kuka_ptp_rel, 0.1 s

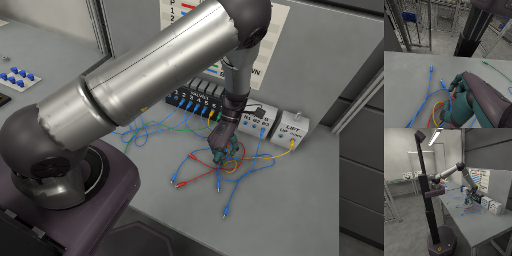R joints 38 66 20 85 141 -70 35, 400 -252 956, -3 -40 -91, -91 39 -14, 14, tips 17 27 106, 17 67 108, 6 44 74, -10 40 66, -21 39 60. Torso joints 882. Base. Camera -39 -272 1584, 61 23 -76, 42 -90 7

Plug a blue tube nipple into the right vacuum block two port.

PTP_REL {A1 1.33, A2 0.65, A3 0.29, A4 -1.13, A5 1.42, A6 -1.13, A7 1.46}
GRIP(13.8)
